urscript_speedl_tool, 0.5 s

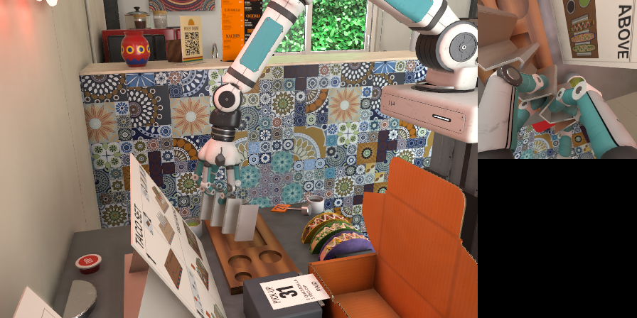R -73 415 939, -17 98 -10, -61 -3 79, 41, tips 0 -33 143, -3 -2 129, 7 7 133, -10 42 144, -16 -15 142. Base. Camera 1360, -1 32 95, 100 2 0

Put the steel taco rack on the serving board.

speedl(in_tool([-0.027, 0.001, 0.004, -0.01, 0.32, 0.01]), a=5)
rq_move(212)
set_thumb([0.000, 0.000, 0.000])
set_index([0.000, 0.000, 0.000])
set_middle([0.000, 0.000, 0.000])
set_ring([0.000, 0.000, 0.000])
set_little([-0.002, 0.002, 0.002])
set_base([0.000, 0.000, 0.000])
